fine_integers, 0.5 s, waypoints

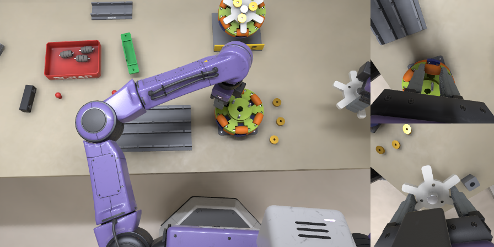R 483 -309 167, 0 1 -100, 91 -42 0, 82. L 484 40 81, -5 2 -100, 91 -42 -5, 35. Base. Camera 142 132 963, 29 1 -96, 5 -100 0
48267,-30878,16679,-26407,-16959,-69,8186,48403,4046,8094,-26101,-16725,463,3484,0,0,0

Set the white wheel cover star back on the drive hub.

48265,-30873,16710,-26413,-16962,-67,7450,48286,4050,7431,-26452,-16960,44,2684,11,2,1
